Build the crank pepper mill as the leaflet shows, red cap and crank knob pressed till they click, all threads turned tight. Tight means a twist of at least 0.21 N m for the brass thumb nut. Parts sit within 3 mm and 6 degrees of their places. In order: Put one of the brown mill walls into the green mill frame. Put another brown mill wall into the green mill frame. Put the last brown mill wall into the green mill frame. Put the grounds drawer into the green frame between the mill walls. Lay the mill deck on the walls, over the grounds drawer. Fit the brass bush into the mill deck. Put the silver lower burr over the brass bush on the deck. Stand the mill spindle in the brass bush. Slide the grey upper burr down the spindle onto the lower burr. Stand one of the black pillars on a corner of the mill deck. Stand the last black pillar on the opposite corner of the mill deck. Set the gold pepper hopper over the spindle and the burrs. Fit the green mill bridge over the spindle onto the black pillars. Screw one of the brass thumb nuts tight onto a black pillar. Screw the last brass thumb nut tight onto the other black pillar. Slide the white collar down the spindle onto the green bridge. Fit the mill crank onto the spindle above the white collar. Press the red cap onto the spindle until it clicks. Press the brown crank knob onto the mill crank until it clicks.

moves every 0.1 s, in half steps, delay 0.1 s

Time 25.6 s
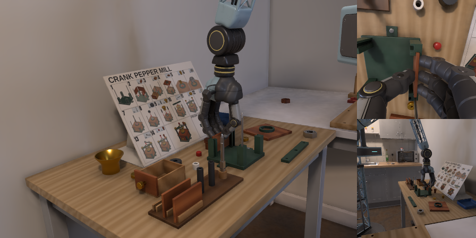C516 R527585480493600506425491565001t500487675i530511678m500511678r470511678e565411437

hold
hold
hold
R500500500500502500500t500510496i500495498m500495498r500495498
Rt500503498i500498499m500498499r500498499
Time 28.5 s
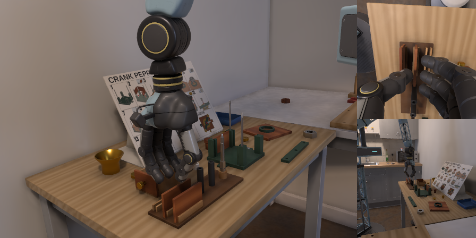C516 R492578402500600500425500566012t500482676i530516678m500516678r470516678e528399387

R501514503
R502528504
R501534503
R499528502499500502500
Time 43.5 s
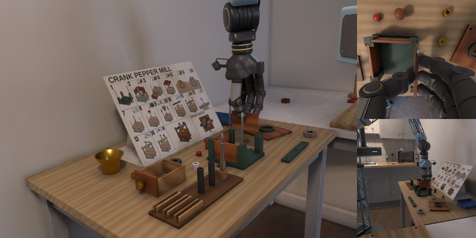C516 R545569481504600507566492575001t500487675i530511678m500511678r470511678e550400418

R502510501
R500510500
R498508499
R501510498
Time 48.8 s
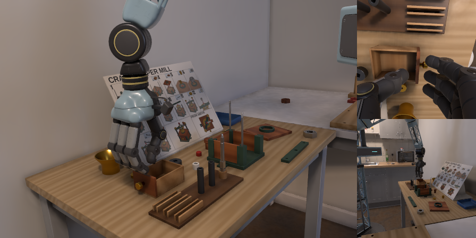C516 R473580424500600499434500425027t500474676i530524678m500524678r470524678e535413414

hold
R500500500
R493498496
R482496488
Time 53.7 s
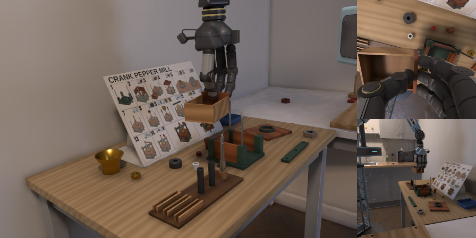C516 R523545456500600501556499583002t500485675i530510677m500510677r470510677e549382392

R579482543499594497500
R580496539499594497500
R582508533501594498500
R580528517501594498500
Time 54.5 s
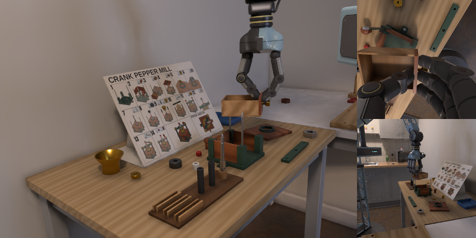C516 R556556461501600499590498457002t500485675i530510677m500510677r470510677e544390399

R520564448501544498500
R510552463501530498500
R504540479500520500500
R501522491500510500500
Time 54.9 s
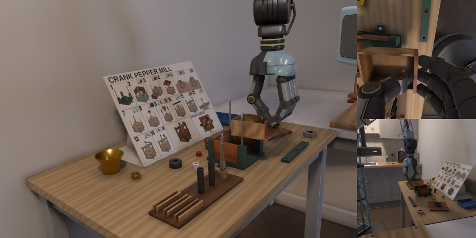C516 R559567453502600499576498435002t500485675i530510677m500510677r470510677e542395403

R502508497500504500500
hold
hold
hold
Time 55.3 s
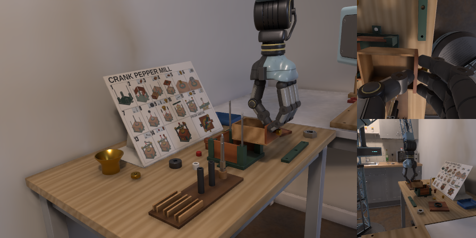C516 R559568452502600499575498434002t500485675i530510677m500510677r470510677e542396404

R500502500501500503500e502502504
R498508499e507502512
R500510500501498503500e508502513
R500510500e507504512
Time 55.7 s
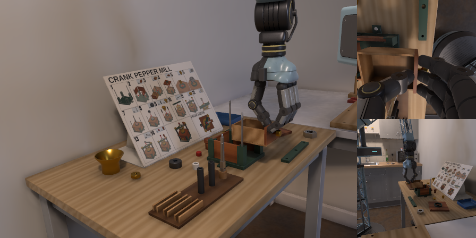C516 R559570452500600499575499434002t500485675i530510677m500510677r470510677e543396405

R500508500
R500508500
R500510500
R500510500
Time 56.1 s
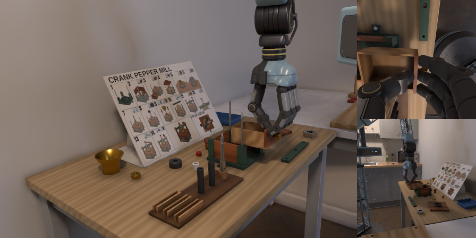C516 R559572452500600499576499434002t500485675i530510677m500510677r470510677e543397407

hold
hold
hold
R503518499
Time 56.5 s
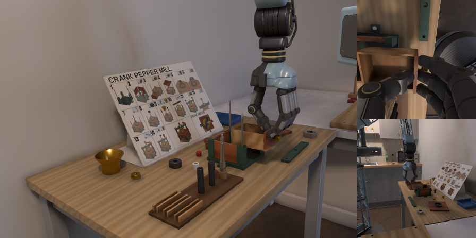C516 R559573452500600499576499435002t500485675i530510677m500510677r470510677e543398408

R500538500
R498550503502502501500
R492548509
R478534519
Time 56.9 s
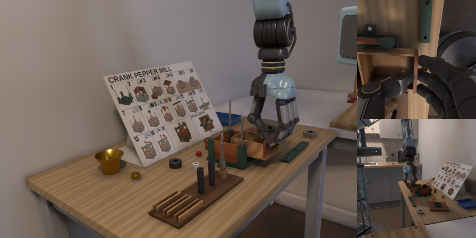C516 R558582453500600499575500434002t500485675i530510677m500510677r470510678e544404415

R464518529
R458506534
R462502532
R471498526
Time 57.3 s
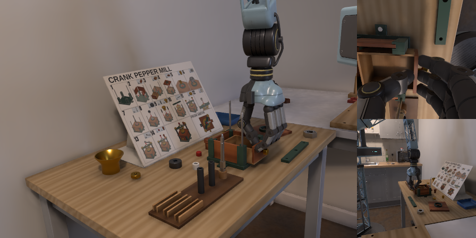C516 R550585460500600499575500434002t500485675i530510677m500510677r470510677e537410413

R479500520
R488500511
hold
hold
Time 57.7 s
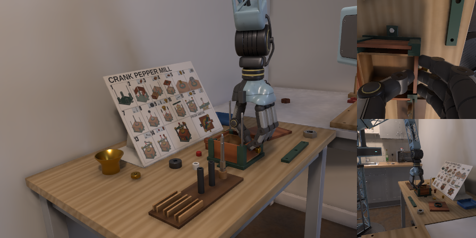C516 R547585462500600499575500434002t500485675i530510677m500510677r470510678e535412412

hold
R499500502500500500500t500513494i500493497m500493497r500493497
R499498502t500504498i500498499m500498499r500498499
R499496502t500499500i500501500m500501500r500501500
R499490502
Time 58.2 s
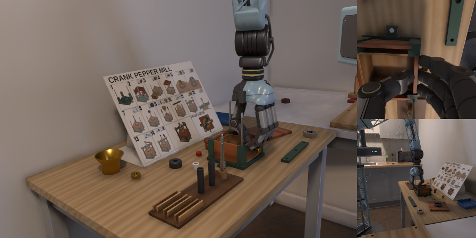C516 R547585462500600499575499434002t500485675i530510678m500511678r470511678e534412412

R501474503500494500500t500499500
R503458507500488500500t500499500i500500499m500500499r500500499
R511454524500476500500t500497500i500502500m500502500r500503500
R520460542500464500500t500495500i500506500m500507500r500506500
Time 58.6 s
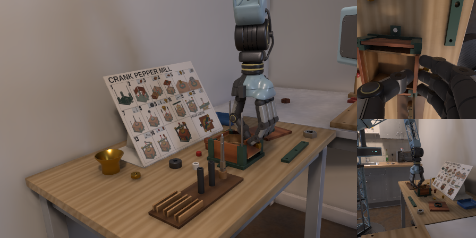C516 R548579463500600499579500439006t500483675i530512678m500512677r470512677e536407410

R525476555500460500500t500496500r500506500
R526492558500464500500r500505500
R516500537500478500500
Ri500501500
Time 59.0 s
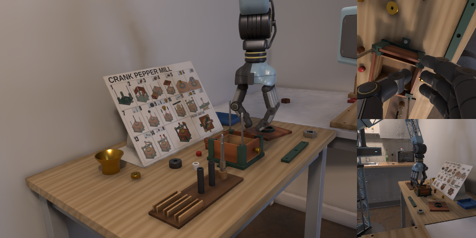C516 R553574475500600499592499461016t500479675i530518678m500518678r470518678e541407415

R500500500
R501500498
hold
hold
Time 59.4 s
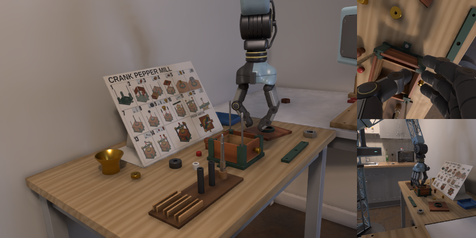C516 R553575475500600499593500463017t500479675i530519678m500519678r470519678e542407415

Rt500496502i500506502m500504502r500505502
Rt500481507i500522505m500521506r500524506
Rt500459508i500571499m500544506r500571500
Rt500440502i500584489m500556501r500584489
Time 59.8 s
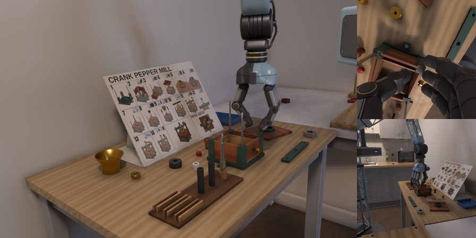C516 R553575475500600500593500462026t500475677i530525680m500524680r470525680e542407415

Rt500446496i500573481m500553495r500571481
Rt500463493m500534493r500538482
Rt500479493i500516490m500517495r500517489
Rt500488496i500514489r500515488
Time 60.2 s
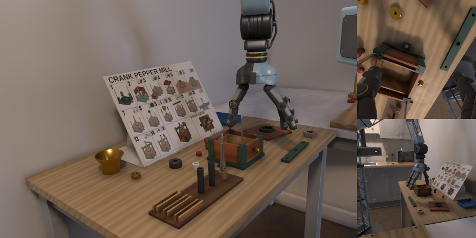C516 R553575475500600500593500462144t500418680i530610668m500585680r470609669e542407415

Rt500494497i500511491r500511491
R511498502500496500500t500501499i500509493m500497500r500508493e503498502
R529496507500490500500t500507500m500493500e516494513
R552494516500480500500t500509500m500490500e537490527
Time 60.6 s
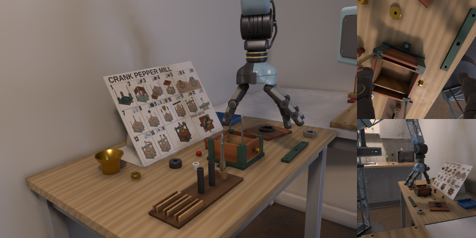C516 R553575475500600500593499463153t500408676i530623658m500589678r470623658e542407416

R574496523500468500500t500510499m500490499e558488543
R591500532500456500500t500510499m500490499e574490554
R603502544500446500500t500509499m500490499e588492563
R598506563500438500500t500507500m500489500e586504565
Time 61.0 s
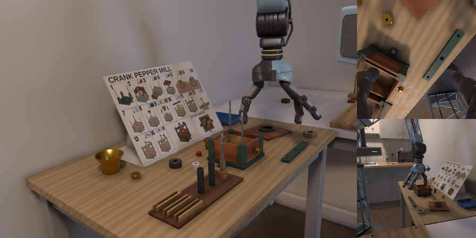C516 R568574480501600500599499485133t500420676i530625657m500576678r470624657e553404424

R581510583501432498500t500506500m500489500
R548516602501430498500t500507500m500488500
R509520612503430499500t500507500m500488500
R483524611503434499500t500508500m500488501
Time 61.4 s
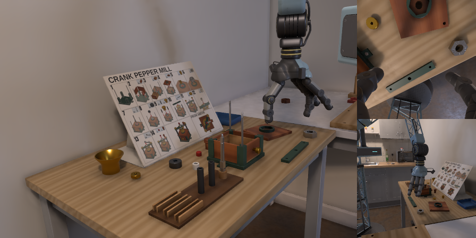C516 R584576496501600500594499533113t500428676i530625657m500563678r470624657e569408437

R466528605503440499500t500508500m500488501
R459534590502448501500t500509500m500488497
R459542572502458501500t500509500m500488492
R473544552503470499500t500510500m500490489
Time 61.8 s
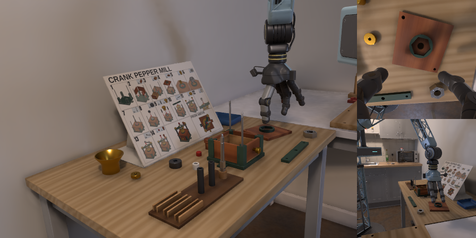C516 R579582518501600501570498571090t500436676i530625657m500549678r470624657e572421446

R480542530503480499500t500510500m500496494
R488532514502488501500t500510500m500498496
R495516504t500509497m500500498
Rt500510492
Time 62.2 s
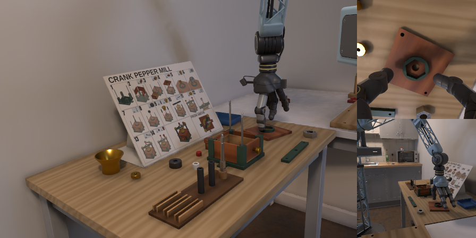C516 R575591526501600502557498582069t500448676i530625657m500539668r470624657e573432451

Rt500509491m500500499
R500500500t500504501i500498502m500493498r500499501
R500502500t500500499i500500499m500499500r500501500
R501514498t500502496
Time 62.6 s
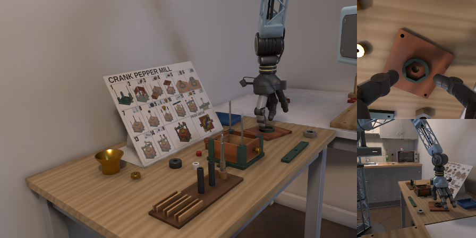C516 R575591526501600502557498582058t500457669i530625657m500538667r470624657e573432451

R499528497t500507496i500498501m500494498r500497503
R500534500t500500497i500503498m500502500r500499501
R500528500t500499497
R500516500i500505496
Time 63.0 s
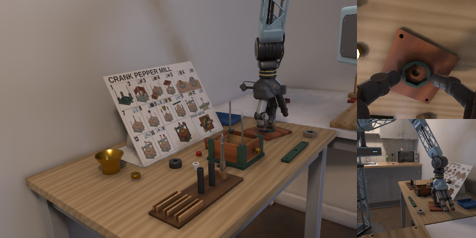C516 R574597526501600502557498582052t500460667i530620661m500535666r470624658e573436453

R501510498i500504496
Ri500502498
hold
Rt500501499m500499498
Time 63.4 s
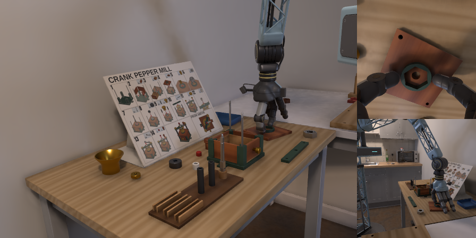C516 R574597526500600502557498582057t500459664i530624658m500538666r470625657e573437453

Rt500506494m500496494
Rm500495494
hold
Rt500500503m500498501
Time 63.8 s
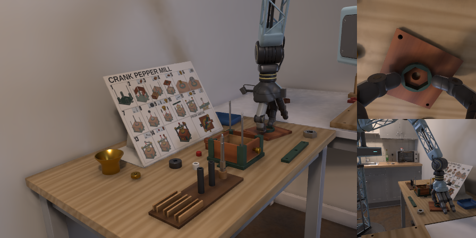C516 R575598526501600502557498582049t500463659i530624657m500535661r470625657e573437453

Rt500500504i500496503m500496501r500497502
Rt500500504i500494505m500495499r500496503
Rt500502500i500493506r500495504
Ri500494505m500496497r500494505
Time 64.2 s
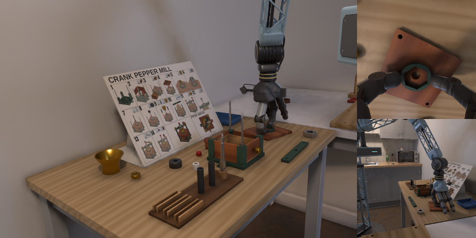C516 R575598526501600502557498582047t500462662i530620661m500533661r470621660e573437453

Rt500504497m500495498
Rt500505495i500497502r500495504
hold
R500500500
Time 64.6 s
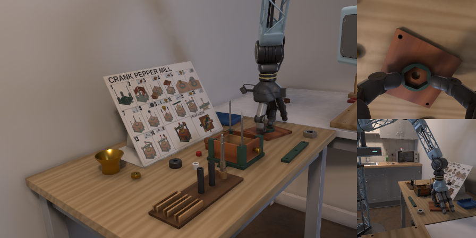C516 R575598526501600502557498582046t500464659i530615665m500533660r470616664e573437453

hold
R500498500
hold
R500496500t500504499i500498501m500494498r500498501
Ri500497502m500493498r500497502
R500494500t500505498i500496503m500492497r500496503
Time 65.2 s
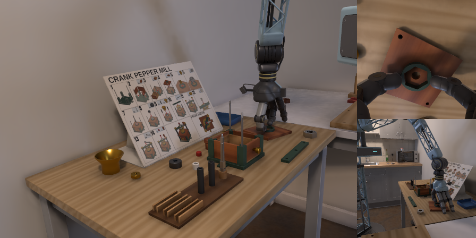C516 R574597526501600502557498582046t500464658i530614665m500533661r470614665e573436453

R501490498i500496503m500491497r500496503
R501474498500502500500t500506498i500496503r500495503
R499454497500508500500i500496503m500490496
R496428495500518500500t500507498i500496503m500489496r500496502
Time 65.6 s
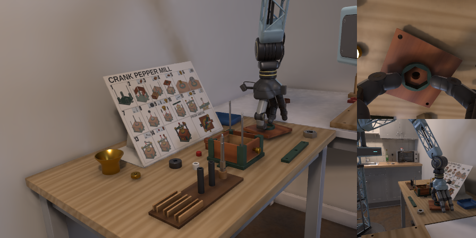C516 R575592525501600502559498581046t500464658i530609669m500533661r470608669e572432451

R492410487500526500500t500507497i500496502m500488495r500496502
R482394476500538500500t500508497m500487495r500496503
R473386461500548500500i500498501m500486495r500495503e452418432
R460390442500554500500t500509496i500496502m500486494r500495503
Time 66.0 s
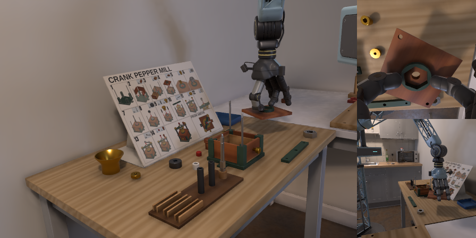C516 R571572521501600503578498562046t500464659i530605671m500533661r470604672e566416441

R449402425498558499500i500494503m500485494
R441422412498560499500t500510496m500484493r500496502
R435438403498560499500i500495503r500495502
R429456395497560501500
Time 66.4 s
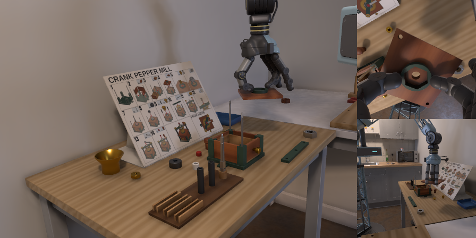C516 R561556506501600503596498529046t500464659i530600674m500533661r470600674e557404427

R427468393497558501500i500496502r500496502
R429480397498552499500
R433488402498546499500
R441500415498536499500
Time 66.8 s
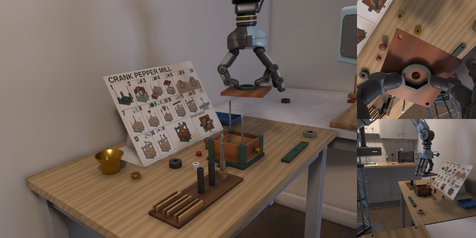C516 R544549482501600501599499485046t500464659i530595676m500533661r470595676e542394403

R455508431498528499500
R471520457498520499500
R484528477498512499500
R496522492499506502500
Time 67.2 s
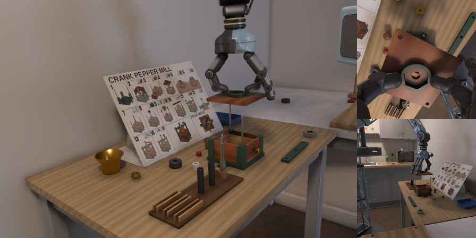C516 R537553472502600500595498469046t500464659i530595676m500533661r470595676e536396396

R499508497499502502500
Re495504497
hold
hold
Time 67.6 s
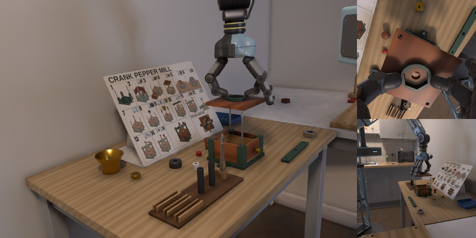C516 R537554471502600500595498468046t500464659i530595676m500533661r470595676e536397396

hold
R502500501
R499504502
R499508502
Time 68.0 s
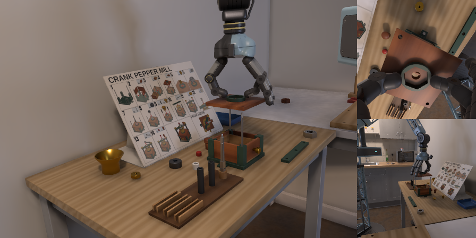C516 R537554471502600500595498468046t500464659i530595676m500533661r470595676e535397396

R500510500
R500510500
R500508500
R500508500
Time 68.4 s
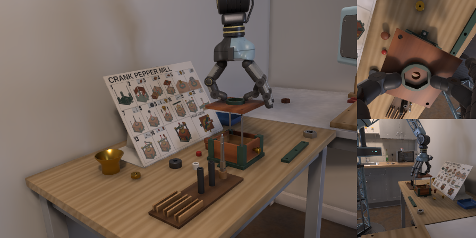C516 R537557471502600500595498468046t500464659i530595676m500533661r470595676e535398397

R500508500
hold
hold
hold
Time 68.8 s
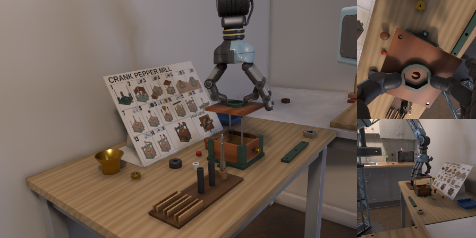C516 R537558472502600500595498468046t500464659i530595676m500533661r470595676e534399398

R503522499
R502546501
R502560501
R500560500
